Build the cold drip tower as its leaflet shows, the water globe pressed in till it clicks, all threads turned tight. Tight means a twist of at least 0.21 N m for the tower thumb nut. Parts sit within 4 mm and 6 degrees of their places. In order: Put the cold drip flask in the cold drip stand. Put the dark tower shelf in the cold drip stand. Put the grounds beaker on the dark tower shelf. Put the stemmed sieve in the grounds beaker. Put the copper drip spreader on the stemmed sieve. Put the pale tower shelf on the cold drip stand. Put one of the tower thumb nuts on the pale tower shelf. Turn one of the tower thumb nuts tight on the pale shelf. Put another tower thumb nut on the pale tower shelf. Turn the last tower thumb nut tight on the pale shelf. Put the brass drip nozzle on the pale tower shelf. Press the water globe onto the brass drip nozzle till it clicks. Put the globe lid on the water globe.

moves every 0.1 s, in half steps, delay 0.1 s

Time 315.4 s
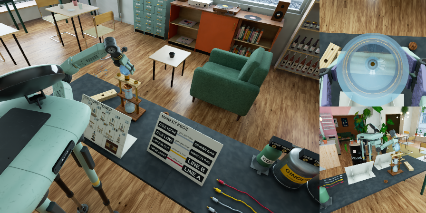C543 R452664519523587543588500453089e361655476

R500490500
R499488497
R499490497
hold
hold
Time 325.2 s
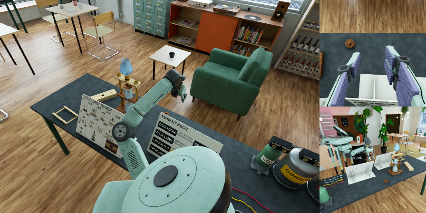C543 R540681471528586543584499446044e468676391

R485584579503512499500
R485586579504512498500
R484586576504512498500
R482588572503512499500
R480590571503512499500
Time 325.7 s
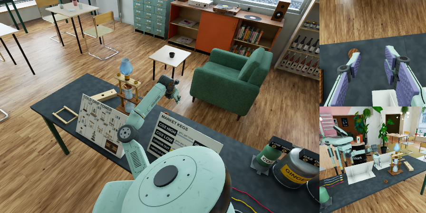C543 R536703491533585540578499437044e473688397

R479594569503512499500
R479596564503512499500
R478598554503512499500
R477602544503510499500
R476598530503510499500
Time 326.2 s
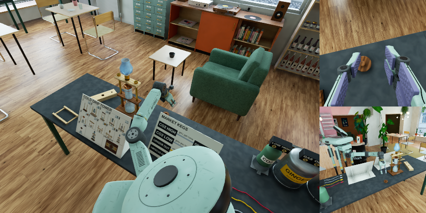C543 R531729507539585537570499428044e481699401

R477586517503508499500
R481564505503506499500
R488542500503504499500
R494522499500502500500
hold
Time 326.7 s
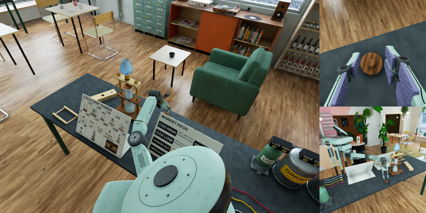C543 R526746510541584536565500424044e481707401

hold
hold
R497510501
R497522501
R497532501
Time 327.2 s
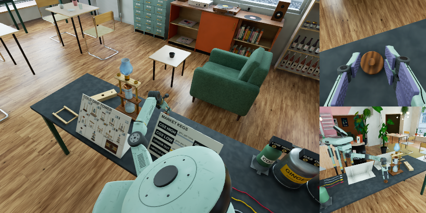C543 R526748510541584536565500424044e482708401

R500536500500500500460
R500530500500500500460
R500520500500500500460
R498510499500500500463
R500504500
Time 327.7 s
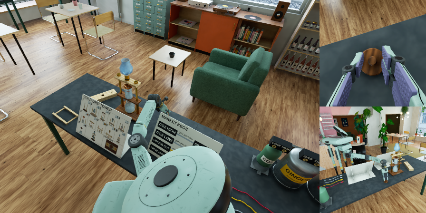C543 R526755510541584535565500424025e482711400

hold
hold
hold
hold
R499482502
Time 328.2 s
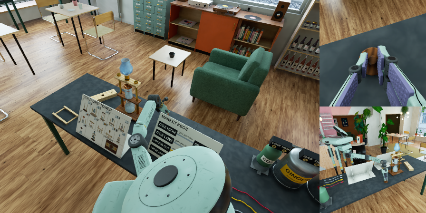C543 R526755510541584535565500424017e482711400

R500460504500498500500
R500432512500490500500
R499416518500482500500
R492400514500476500500
R484388504502474501500
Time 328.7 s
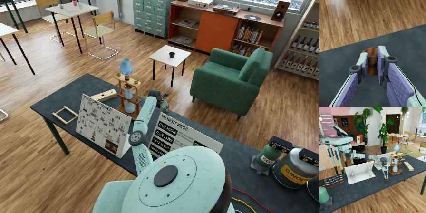C543 R526741513538584539572499430016e483701402

R471388490502474501500
R465394480500474500500e467458486
R457396471498474499500e461458480
R453400462498474499500
R450404458500474500500
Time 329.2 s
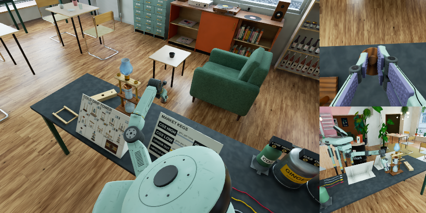C543 R517712508528584547586500449016e473689397

R448406454500474500500
R445410450498474499500
R445414448498476499500
R444416445498474499500
R444416445499474502500
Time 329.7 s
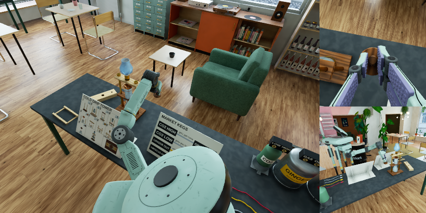C543 R503689496516584553596500471016e462677387

R442414444499474502500
R443414442498474499500
R443416442498474499500
R442414444500474500500
R446414446500474500500
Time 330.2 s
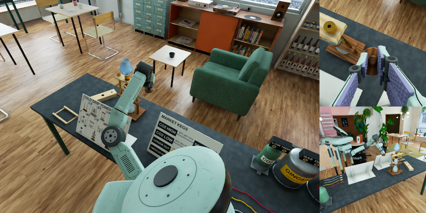C543 R487664479502583555600500496016e456664377

R446410446498474499500
R446408449497474501500
R449406452499472502500
R457412462500474500500
R466424471500480500500e533458494
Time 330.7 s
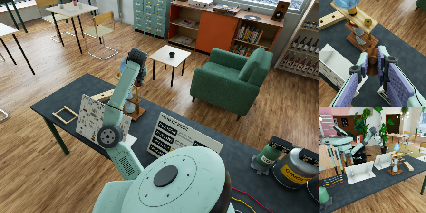C543 R475643467490584554598500518016e460649369

R476442482500486500500e533476507
R485460489501490503500e524490514
R495480497501494503500e515496511
hold
hold
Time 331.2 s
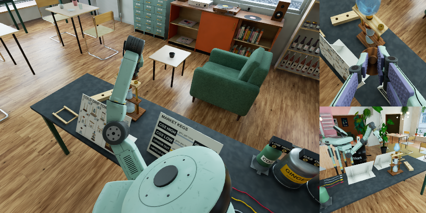C543 R471632463485584552596500528016e465646371

hold
B501502499
B504505498
B507511495
R497502501 B512517493
B515523490
